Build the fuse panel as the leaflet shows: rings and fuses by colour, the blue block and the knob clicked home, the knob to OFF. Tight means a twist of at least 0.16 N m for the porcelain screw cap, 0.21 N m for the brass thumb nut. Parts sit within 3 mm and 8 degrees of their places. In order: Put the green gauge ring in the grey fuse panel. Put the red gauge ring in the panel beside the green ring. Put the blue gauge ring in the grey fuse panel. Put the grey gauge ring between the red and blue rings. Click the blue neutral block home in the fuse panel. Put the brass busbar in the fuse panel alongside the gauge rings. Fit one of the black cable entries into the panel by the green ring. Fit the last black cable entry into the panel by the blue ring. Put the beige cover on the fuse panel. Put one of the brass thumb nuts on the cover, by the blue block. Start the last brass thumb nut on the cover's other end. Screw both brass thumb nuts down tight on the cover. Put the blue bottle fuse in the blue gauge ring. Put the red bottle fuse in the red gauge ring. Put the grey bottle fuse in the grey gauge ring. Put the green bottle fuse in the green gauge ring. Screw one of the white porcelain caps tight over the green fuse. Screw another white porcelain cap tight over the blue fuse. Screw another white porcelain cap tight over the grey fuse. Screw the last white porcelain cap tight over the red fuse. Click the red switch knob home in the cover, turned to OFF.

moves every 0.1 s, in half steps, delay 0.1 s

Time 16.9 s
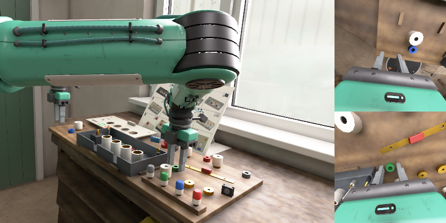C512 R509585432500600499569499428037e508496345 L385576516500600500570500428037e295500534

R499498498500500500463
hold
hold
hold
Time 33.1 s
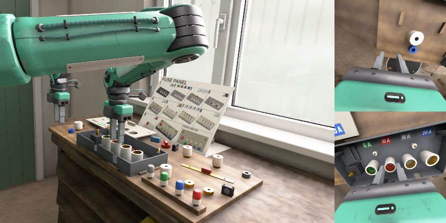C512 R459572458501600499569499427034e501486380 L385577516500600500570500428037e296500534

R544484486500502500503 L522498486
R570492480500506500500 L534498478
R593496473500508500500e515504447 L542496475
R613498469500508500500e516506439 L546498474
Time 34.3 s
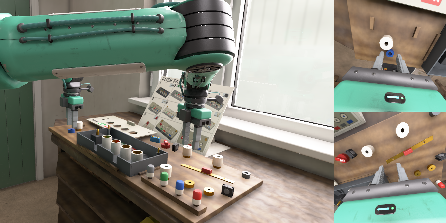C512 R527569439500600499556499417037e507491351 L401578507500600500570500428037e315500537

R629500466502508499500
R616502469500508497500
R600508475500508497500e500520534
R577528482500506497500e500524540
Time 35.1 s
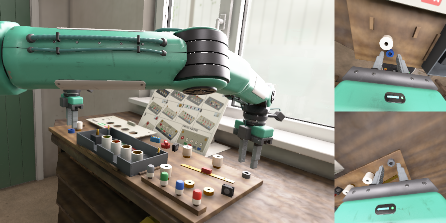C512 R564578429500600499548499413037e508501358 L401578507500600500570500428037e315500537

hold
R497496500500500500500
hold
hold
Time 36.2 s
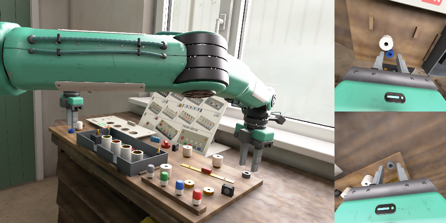C512 R565579429500600499548499413037e507501359 L401580507500600500570500428037e316501537

L496520498
L497514500500500497500
L500506500
L499502498
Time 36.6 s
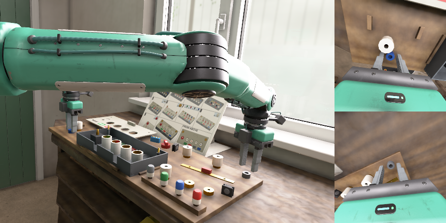C512 R565579429500600499548499413037e507501359 L401583507501600500570499428037e315503537

hold
hold
L497498500500500500463
hold
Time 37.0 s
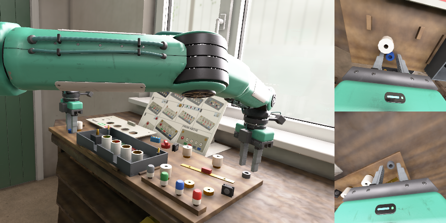C512 R565579429500600499548499413037e507501359 L401584507501600500570499428031e315503537

hold
hold
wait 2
L500482497
L502462496e509480498
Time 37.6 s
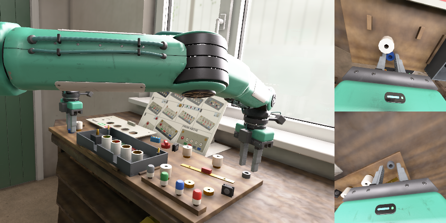C512 R565579429500600499548499413037e507501359 L401582507501600500570499428024e315503537

L511432488e514464498
L523412478
L541430459
L560464443
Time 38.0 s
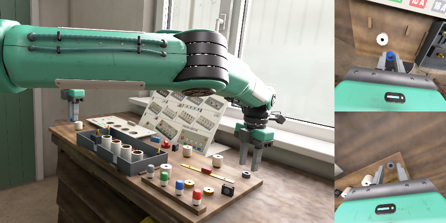C512 R564579429500600499548499413037e507501359 L406567502501600500570499428024e320495537

L579484429e613486490
L590494417
L596496409
L599496407
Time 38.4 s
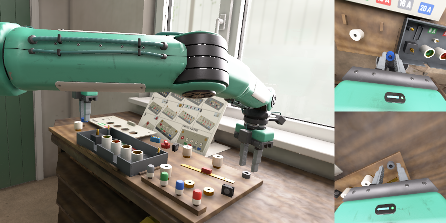C512 R565579429500600499548499413037e508501359 L425565485500600500570499428024e347493533

L599498407e633500452
L601498408e629502442
L601498408e621502433
L601498408e612506428
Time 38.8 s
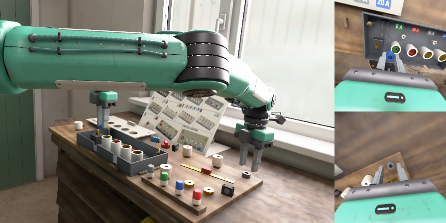C512 R565579429500600499548499413037e508501359 L448565464500600499570500428024e375493521

L599496410e605510420
L596496412e599514415
L587498420
L575498430
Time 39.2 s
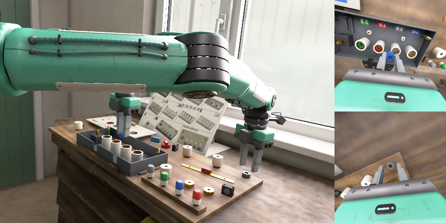C512 R565579429500600499548499413037e508501359 L469565445500600499570500428024e396495503

L556502449
L539506466
L521512482502500499500
L508516493
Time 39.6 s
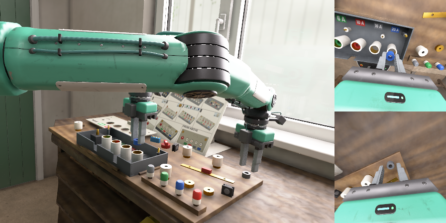C512 R565579429500600499548499413037e507501359 L478567436500600500570500428024e404497492

L502512499
hold
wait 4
L497498503
hold
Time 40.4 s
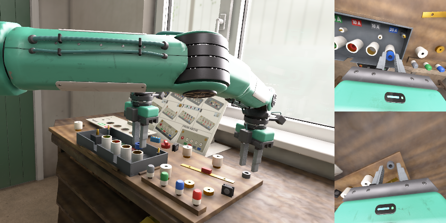C512 R565579429500600499548499413037e507501359 L479568436501600500570500428024e405498492

L496498501
hold
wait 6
R494496502
hold
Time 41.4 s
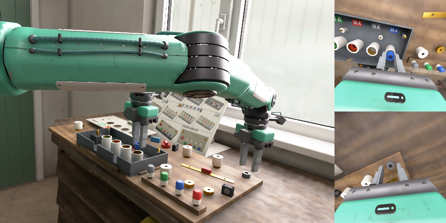C512 R565579429500600499548499413037e507501359 L479568436501600500570500428024e404498492

hold
hold
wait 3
R495498497 L496498498
R495502494 L495502497
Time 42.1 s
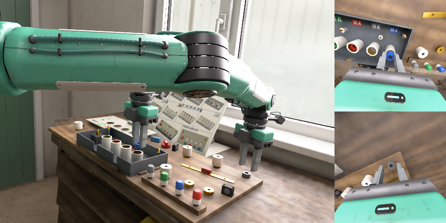C512 R564579430500600499549499413037e508501358 L478568436500600500570500428024e404498492

R495506494 L493506495
R496512495 L493508495
R497516500 L496510498
R497518500 L497510500
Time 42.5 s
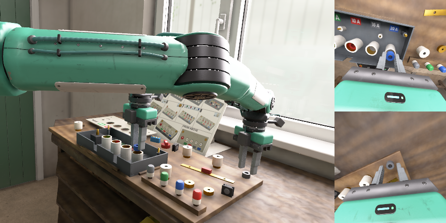C512 R564582429500600499548499413037e508502358 L478570435501600500570500428024e405499492

R497514500 L497510500
R497506500500502500463 L497510500
L497508500
L497504500
